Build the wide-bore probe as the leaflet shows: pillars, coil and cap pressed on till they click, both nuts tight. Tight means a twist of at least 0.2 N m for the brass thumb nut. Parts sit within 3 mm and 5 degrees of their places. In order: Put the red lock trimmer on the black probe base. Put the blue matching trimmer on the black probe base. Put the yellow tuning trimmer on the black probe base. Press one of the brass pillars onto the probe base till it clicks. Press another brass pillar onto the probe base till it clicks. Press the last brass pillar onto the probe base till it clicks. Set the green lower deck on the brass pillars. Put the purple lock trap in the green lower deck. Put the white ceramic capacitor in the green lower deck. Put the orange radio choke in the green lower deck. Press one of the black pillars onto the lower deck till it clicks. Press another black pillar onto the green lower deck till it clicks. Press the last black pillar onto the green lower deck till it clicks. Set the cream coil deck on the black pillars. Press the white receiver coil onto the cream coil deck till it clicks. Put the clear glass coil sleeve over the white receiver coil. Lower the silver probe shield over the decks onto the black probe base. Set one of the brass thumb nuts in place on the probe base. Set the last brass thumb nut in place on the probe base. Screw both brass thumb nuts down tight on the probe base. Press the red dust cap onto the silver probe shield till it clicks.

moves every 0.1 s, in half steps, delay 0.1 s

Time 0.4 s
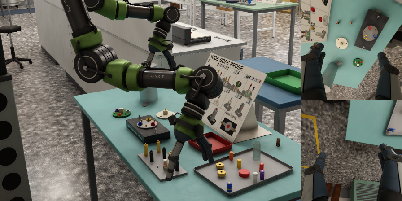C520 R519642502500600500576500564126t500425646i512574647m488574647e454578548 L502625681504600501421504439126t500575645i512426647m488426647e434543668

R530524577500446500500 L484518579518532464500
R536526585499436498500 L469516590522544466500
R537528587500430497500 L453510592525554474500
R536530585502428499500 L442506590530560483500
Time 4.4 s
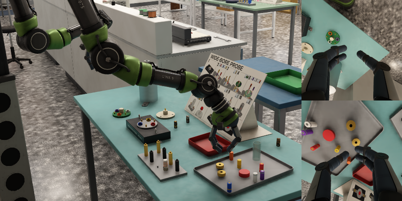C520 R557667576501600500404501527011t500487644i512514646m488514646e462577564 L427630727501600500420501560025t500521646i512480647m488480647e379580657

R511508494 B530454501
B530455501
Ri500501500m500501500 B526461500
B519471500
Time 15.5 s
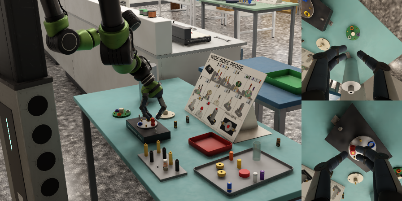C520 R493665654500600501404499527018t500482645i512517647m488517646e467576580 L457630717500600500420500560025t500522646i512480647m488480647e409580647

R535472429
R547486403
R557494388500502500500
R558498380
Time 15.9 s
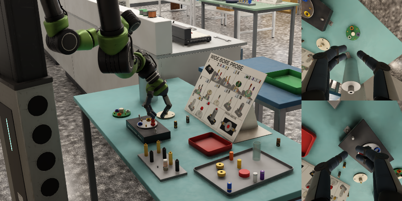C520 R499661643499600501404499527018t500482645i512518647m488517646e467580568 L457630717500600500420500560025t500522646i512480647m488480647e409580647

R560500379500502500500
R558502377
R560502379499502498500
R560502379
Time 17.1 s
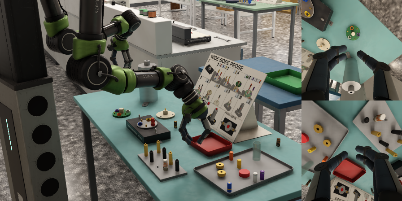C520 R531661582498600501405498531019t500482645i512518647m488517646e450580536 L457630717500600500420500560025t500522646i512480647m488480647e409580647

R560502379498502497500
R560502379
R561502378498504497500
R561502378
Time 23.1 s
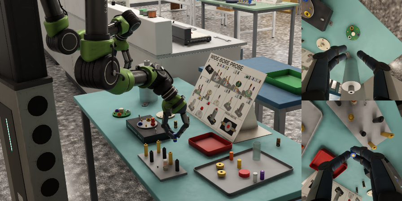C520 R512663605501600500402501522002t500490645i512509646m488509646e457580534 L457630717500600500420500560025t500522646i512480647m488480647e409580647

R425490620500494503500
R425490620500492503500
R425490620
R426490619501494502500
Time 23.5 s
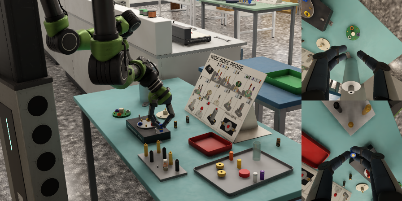C520 R499662625501600499402501518002t500490645i512509646m488509646e464582545 L457630717500600500420500560025t500522646i512480647m488480647e409580647

R425490618501494502500
R425492618501494502500
R429496610
R440506597501496502500
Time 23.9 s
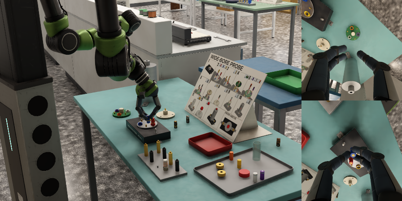C520 R487660645501600500401501515002t500490645i512509646m488509646e465581563 L457630717500600500420500560025t500522646i512480647m488480647e409580647

R455516571
R474522539
R488518514
hold
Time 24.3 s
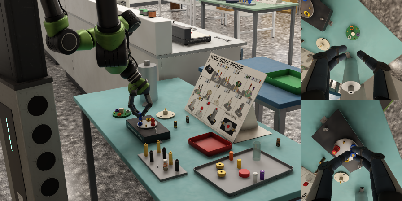C520 R479663657500600500401500513002t500490645i512509646m488509646e463577578 L457630717500600500420500560025t500522646i512480647m488480647e409580647

R499504498
hold
hold
hold
hold
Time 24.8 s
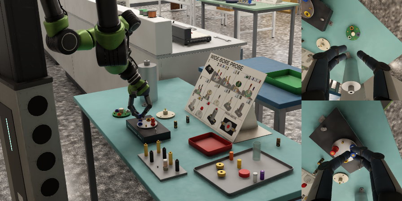C520 R479664657500600500401500513002t500490645i512509646m488509646e463576579 L457630717500600500420500560025t500522646i512480647m488480647e409580647

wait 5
R500498497
hold
hold
R500500497501500502500
R500504497501500504500
R499508498
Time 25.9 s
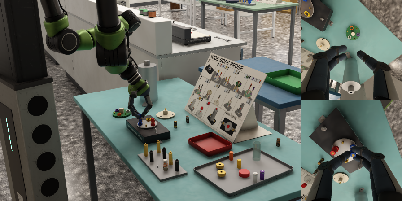C520 R479664657500600500401500513002t500490645i512509646m488509646e463576579 L457630717500600500420500560025t500522646i512480647m488480647e409580647

R499510498
R499512498
R499512496
R500512497
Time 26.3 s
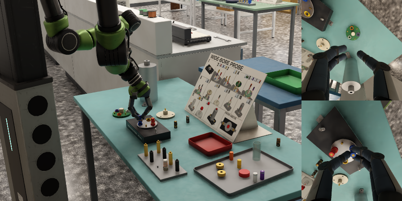C520 R479666657498600500401498513002t500490645i512509646m488509646e464576579 L457630717500600500420500560025t500522646i512480647m488480647e409580647

R500512497
R500510497
hold
hold
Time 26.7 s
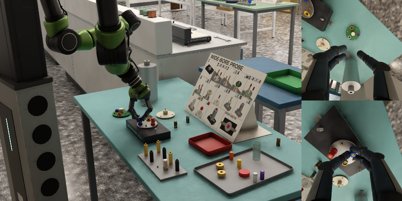C520 R479668657498600500401498513002t500490645i512509646m488509646e464576580 L457630717500600500420500560025t500522646i512480647m488480647e409580647

Rt500506498m500493497
hold
hold
Rt500503499i500497499m500497499
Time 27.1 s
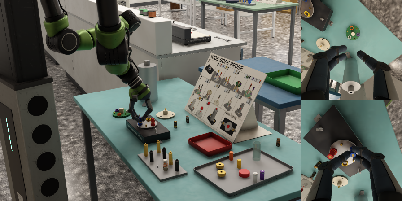C520 R479669657498600500401498513003t500489645i512509646m488509646e464576581 L457630717500600500420500560025t500522646i512480647m488480647e409580647

Rt500501500i500501500m500501500
R498496497t500499500i500502500m500502500
Rt500497500i500503500m500503500
Rt500496500i500503500m500504500
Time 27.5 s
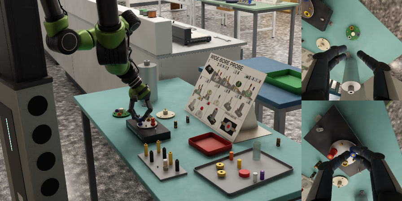C520 R479668657498600500401498513005t500489645i512510647m488511647e464576581 L457630717500600500420500560025t500522646i512480647m488480647e409580647

R500496497t500494500i500506500m500506500
R500490497m500506500
R502480496m500504500
R505466494
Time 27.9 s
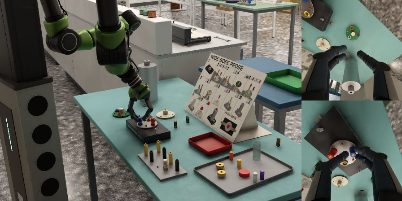C520 R479668657498600500401498513015t500483645i512515647m488516646e464576580 L457630717500600500420500560025t500522646i512480647m488480647e409580647

R514456485
R534460465
R557472443
R578486424
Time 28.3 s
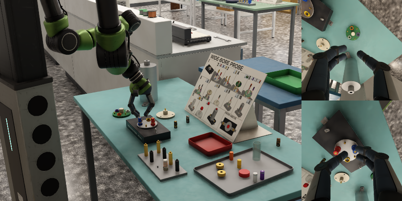C520 R481662655498600500401498513018t500482645i512517647m488518647e464578575 L457630717500600500420500560025t500522646i512480647m488480647e409580647

R590496413
R595500407
R597502406
R597502406500500497500
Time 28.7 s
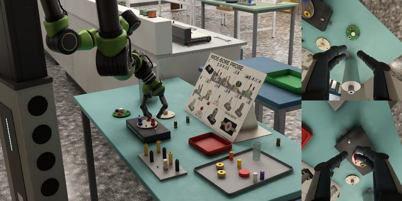C520 R496660641497600500401497513018t500482645i512517647m488518647e466581561 L457630717500600500420500560025t500522646i512480647m488480647e409580647

R597502406
R597502406
R597502406
R597502406
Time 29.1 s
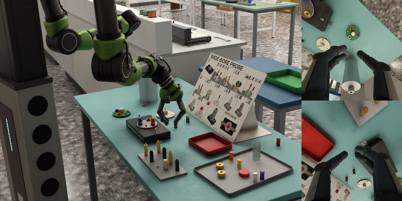C520 R513661626498600501401498513018t500482645i512517647m488518647e465582551 L457630717500600500420500560025t500522646i512480647m488480647e409580647

R597502406
R597502406
R595500407
R597502406499500496500
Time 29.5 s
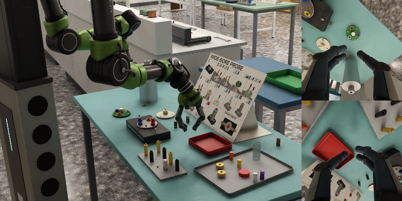C520 R530661610498600501401498513018t500482645i512517647m488518647e463582546 L457630717500600500420500560025t500522646i512480647m488480647e409580647

R597502406
R597502406
R598502407
R598502407
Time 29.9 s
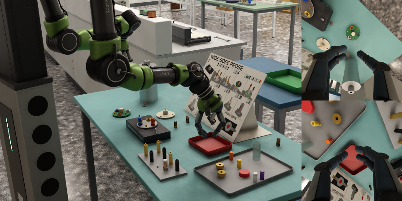C520 R546662595499600501401499513018t500482645i512517647m488518647e463582547 L457630717500600500420500560025t500522646i512480647m488480647e409580647

R597504409
R585512417
R572518432
R545524457
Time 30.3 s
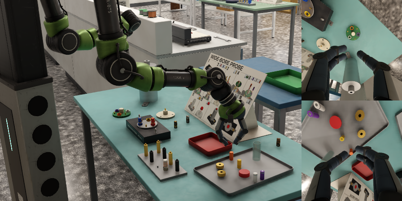C520 R563663580499600501401499513018t500482645i512517647m488518647e469582550 L457630717500600500420500560025t500522646i512480647m488480647e409580647

R522524476
R506518491
hold
hold
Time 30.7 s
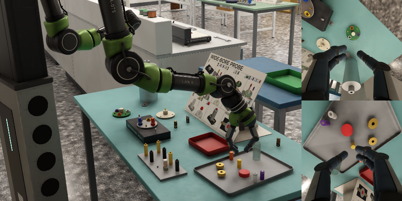C520 R569667574499600501401499513018t500482645i512517647m488518647e474581551 L458630717500600500420500560025t500522646i512480647m488480647e409580647

hold
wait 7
R498498501
hold
hold
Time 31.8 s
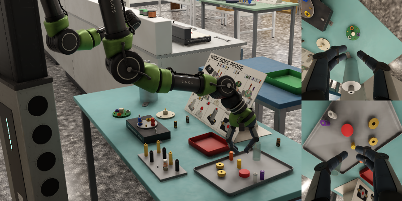C520 R569667574499600500401499513018t500482645i512517647m488518647e475581551 L457630717500600500420500560025t500522646i512480647m488480647e409580647

hold
R497510500
R497522500499500498500
R496532498
R496536498
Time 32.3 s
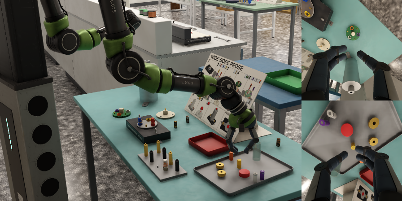C520 R569669574500600500401500513018t500482645i512517647m488518647e475581551 L457630717500600500420500560025t500522646i512480647m488480647e409580647

R497536500
R497534500
R497526500
R499518498t500503500i500496500m500496500
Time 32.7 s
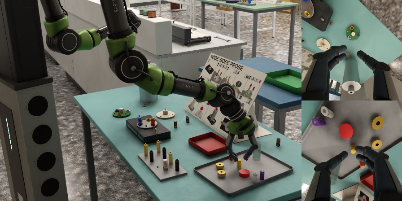C520 R569675574500600500401500513018t500482645i512517647m488518647e478581552 L457630717500600500420500560025t500522646i512480647m488480647e409580647

R499510498t500504500i500495500m500495500
R499504498t500504500i500495500
Rt500504500i500495500m500495500
R497500500t500504500i500495500m500495500
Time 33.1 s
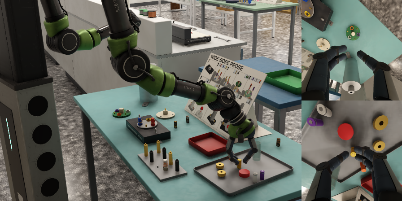C520 R569678574500600500401500513011t500485645i512513647m488514647e479580553 L457630717500600500420500560025t500522646i512480647m488480647e409580647

Rt500504500i500495500m500495500
Rt500499500i500497500m500495500
Rt500502499i500498499m500498499
Rt500505498i500496498m500497498
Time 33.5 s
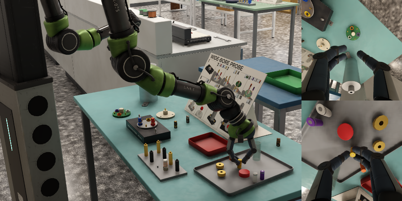C520 R569678574500600500401500513005t500487646i512510647m488510647e479580553 L457630717500600500420500560025t500522646i512480647m488480647e409580647

R499494498t500510496i500494497m500496497
R499484498t500508497i500495498m500496498
R496470505500498500500i500495498m500495498
R491454514500496500500m500494498
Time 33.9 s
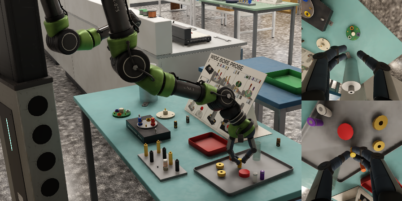C520 R569677574500600500401500513003t500489645i512509647m488510646e479580553 L458630717500600500420500560025t500522646i512480647m488480647e409580647

R481446534500494500500i500494498
R469446555500492500500
R457456579500492500500
R448466601500490500500t500507497i500494497
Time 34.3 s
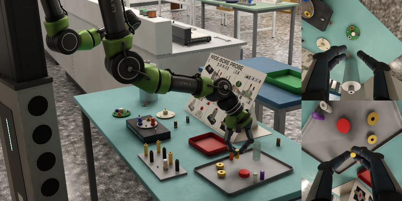C520 R566669579500600500401500510003t500489645i512509647m488510646e474581552 L457630717500600500420500560025t500522646i512480647m488480647e409580647

R442476613500486500500
R438484621501486502500
R436488622501484502500
R433490622501484502500
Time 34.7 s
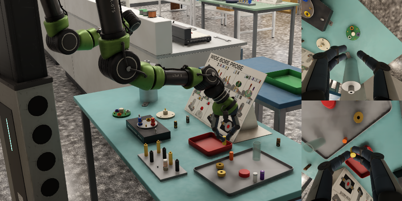C520 R557664597501600499400501503003t500489644i512509646m488510646e471581552 L457630717500600500420500560025t500522646i512480647m488480647e409580647

R429492620503484500500
R423492614503484500500
R418492611501484502500
R414492609501482502500
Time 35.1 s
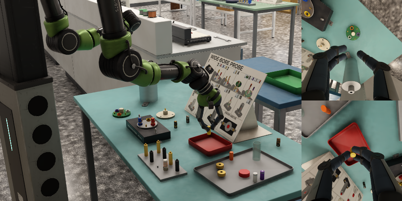C520 R545663618501600500400501494003t500489644i512509646m488510646e471581556 L457630717500600500420500560025t500522646i512480647m488480647e409580647

R409492605501482502500
R404492599501482502500
R399490595501484502500
R394490589501484502500
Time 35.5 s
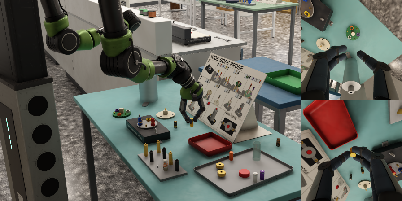C520 R530662636501600500401500484003t500489644i512509646m488510646e472580561 L457630717500600500420500560025t500522646i512480647m488480647e409580647

R391492585501484502500
R389492582501484502500
R388492580501486502500
R388492580501486502500
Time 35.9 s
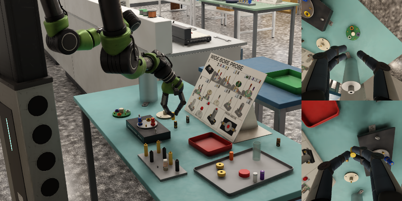C520 R512661651500600500403500474003t500489644i512509646m488510646e470579567 L457630717500600500420500560025t500522646i512480647m488480647e409580647

R393498574501488502500
R406508565501490502500
R430516547500492500500
R459522528
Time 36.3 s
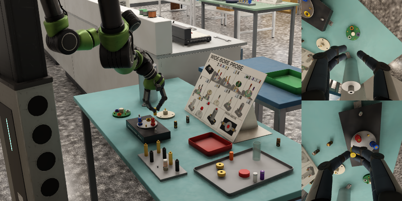C520 R493661664500600500405500467003t500489644i512509646m488510646e467577576 L457630717500600500420500560025t500522646i512480647m488480647e409580647

R483520510t500506498m500493497
hold
R499504498
R499500498501500502500
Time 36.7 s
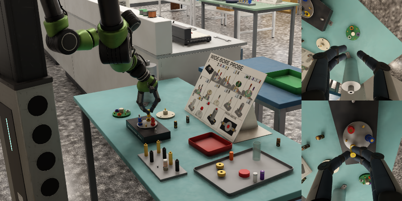C520 R488664668501600500406500465003t500489645i512508646m488510646e466575582 L457630717500600500420500560025t500522646i512480647m488480647e409580647

hold
hold
hold
R500498497
hold
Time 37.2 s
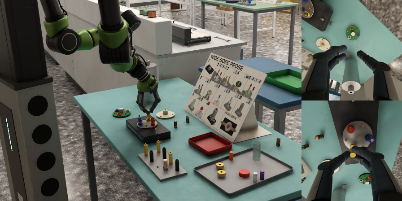C520 R488664668500600500406500465003t500489645i512508646m488509646e466575582 L457630717500600500420500560025t500522646i512480647m488480647e409580647

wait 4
R500498497
hold
hold
R499500496
R498504494
R496508495
R498512497
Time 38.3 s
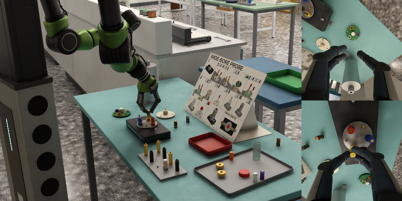C520 R488665667500600500406500465003t500489645i512508646m488509646e466576581 L457630717500600500420500560025t500522646i512480647m488480647e409580647

R499512498
R500512497
R500512497
R500510497
